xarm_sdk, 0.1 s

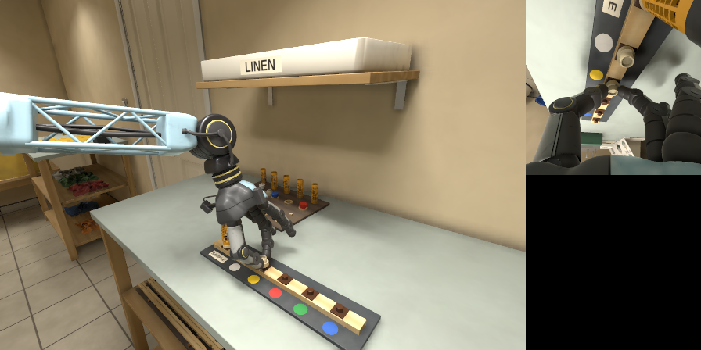R 598 -46 53, 21 -27 -94, 86 51 5, 12, tips 0 -20 175, 30 108 170, 0 16 177, -30 99 174. Camera 358 -481 416, 48 81 -33, 85 -52 -5
arm.set_servo_cartesian([598.2, -45.9, 52.6, 177.2, 20.0, 119.4])
arm.set_gripper_position(68)
arm.move_thumb(0.0, -19.9, 174.6)
arm.move_index(30.3, 107.8, 170.0)
arm.move_middle(0.0, 15.5, 177.3)
arm.move_ring(-30.3, 98.9, 174.1)

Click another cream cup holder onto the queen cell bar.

arm.set_servo_cartesian([598.6, -46.9, 35.0, 177.2, 19.9, 119.4])
arm.set_gripper_position(2)
arm.move_thumb(0.0, -4.8, 169.3)
arm.move_index(30.3, 102.8, 173.0)
arm.move_middle(0.0, -7.8, 167.7)
arm.move_ring(-30.3, 95.7, 175.7)
